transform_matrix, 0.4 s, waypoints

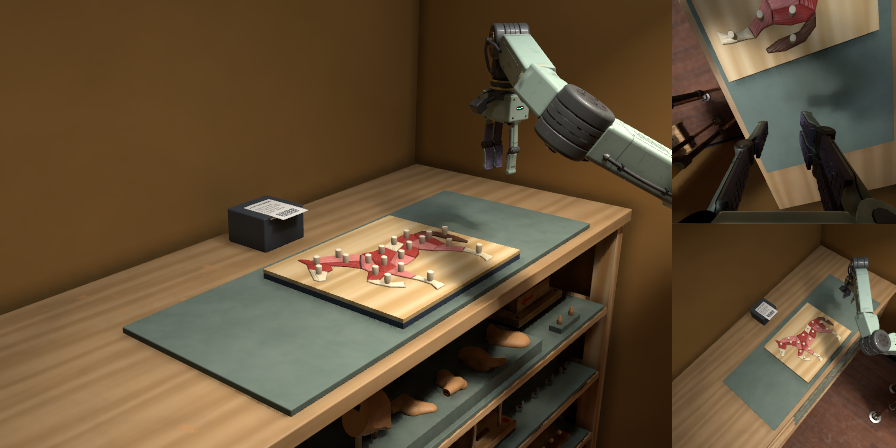R 656 24 172, -1 0 -100, 95 -31 0, 40. Base. Camera -118 1448 617, 61 -71 -34, -76 -65 0
matrix: 0.309 0.951 -0.005 0.656 0.951 -0.309 -0.004 0.024 -0.005 -0.004 -1.000 0.172; gripper: 0.040
base: 0.000 0.000 0.000

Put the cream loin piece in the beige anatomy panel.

done
